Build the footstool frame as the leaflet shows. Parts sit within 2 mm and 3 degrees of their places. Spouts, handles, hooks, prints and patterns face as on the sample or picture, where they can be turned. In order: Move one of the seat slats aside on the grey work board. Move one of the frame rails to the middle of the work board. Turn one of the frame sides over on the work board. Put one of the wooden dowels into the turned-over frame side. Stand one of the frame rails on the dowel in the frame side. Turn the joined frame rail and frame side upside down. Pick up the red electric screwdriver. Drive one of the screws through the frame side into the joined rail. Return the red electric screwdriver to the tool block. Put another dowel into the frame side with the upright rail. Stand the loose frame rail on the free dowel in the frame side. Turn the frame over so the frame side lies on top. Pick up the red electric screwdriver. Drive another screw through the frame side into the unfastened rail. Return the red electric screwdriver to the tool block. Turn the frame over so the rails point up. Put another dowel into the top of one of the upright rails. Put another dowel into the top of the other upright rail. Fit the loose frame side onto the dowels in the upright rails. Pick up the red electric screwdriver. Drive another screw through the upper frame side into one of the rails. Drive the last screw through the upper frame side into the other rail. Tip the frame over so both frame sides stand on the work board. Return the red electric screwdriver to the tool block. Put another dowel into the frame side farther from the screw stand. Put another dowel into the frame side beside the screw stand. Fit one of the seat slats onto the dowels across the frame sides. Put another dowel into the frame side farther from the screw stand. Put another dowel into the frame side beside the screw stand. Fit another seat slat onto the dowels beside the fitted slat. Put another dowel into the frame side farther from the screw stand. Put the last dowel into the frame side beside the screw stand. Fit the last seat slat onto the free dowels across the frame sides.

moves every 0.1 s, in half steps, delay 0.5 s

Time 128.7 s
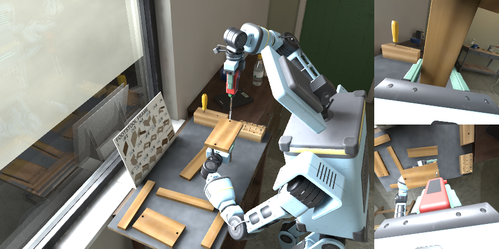C539 R540696557499600500543500590042e601670596 L538780563544498590590500456064e544788443

R501526498
hold
hold
hold
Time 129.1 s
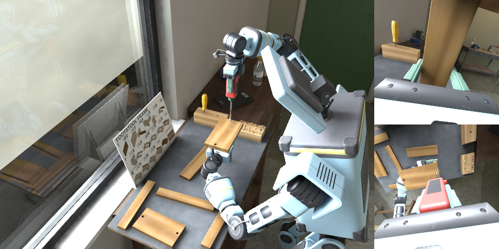C539 R540701558499600500543501590042e601672598 L538780563544498590590500456064e544788443

R499526502
hold
R499526502
R499530502
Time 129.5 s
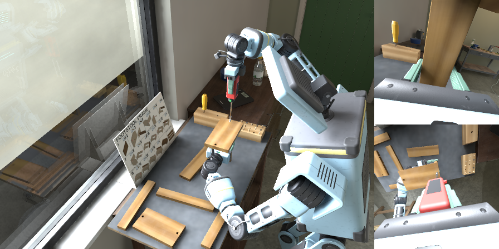C539 R540701557497600499542502591042e602673599 L538780563544498590590500456064e545788444

R499534502
R498534504
R497536503
R497536503
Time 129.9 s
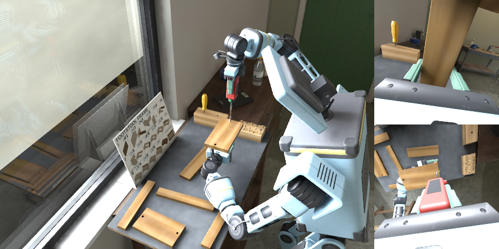C539 R540702557497600500542501591042e602673599 L538780563544498590590500456064e545788444

hold
R499536502
R498536504
R498536504
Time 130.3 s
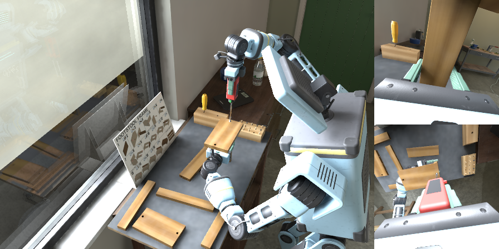C539 R540702557497600500542502591042e602673599 L538780563544498590590500456064e545788444

R497536503
R497536501
R497536501
R498536504
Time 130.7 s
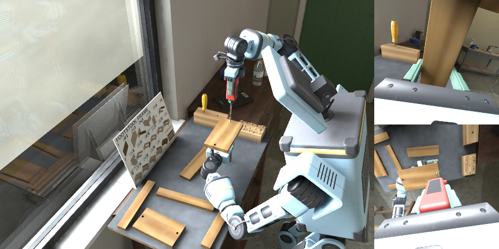C539 R540703557497600500542502591042e602674599 L538780563544498590590500456064e545788444

R498538504
hold
R498538504
hold
